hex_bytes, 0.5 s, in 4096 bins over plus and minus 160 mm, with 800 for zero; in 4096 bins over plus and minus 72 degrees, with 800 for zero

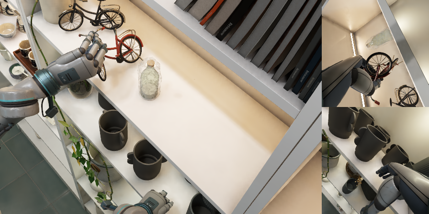R 34 1058 363, 0 100 0, 58 0 81, 93, tips 15 -10 122, 21 103 119, 4 105 123, -13 105 119, -28 101 98. L -110 630 612, 27 5 96, -89 38 24, 1, tips 16 -41 120, 21 -60 122, 4 -54 121, -12 -55 120, -28 -57 108. Camera 1098, 5 82 57, 100 -7 0

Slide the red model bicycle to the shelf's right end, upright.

8008008008008008000008008008008008008008008008008008008008008008008197707DB8586CC9A6FFF7FB800803800800800800800800800800800800800800
